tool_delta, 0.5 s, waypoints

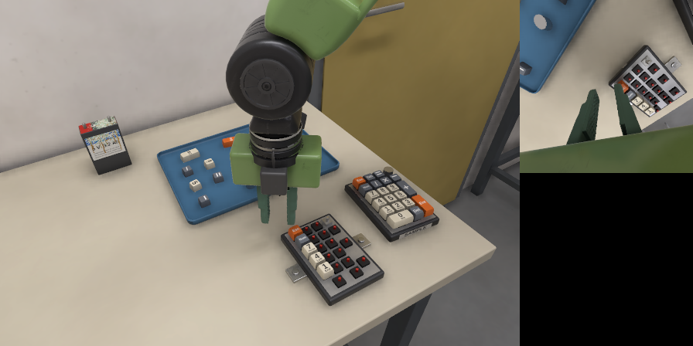R 6 409 373, 0 100 0, 99 0 -12, 26. Base. Camera 452, -3 65 76, 100 5 0

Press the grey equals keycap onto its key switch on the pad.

R588413503500500586500 B500500500
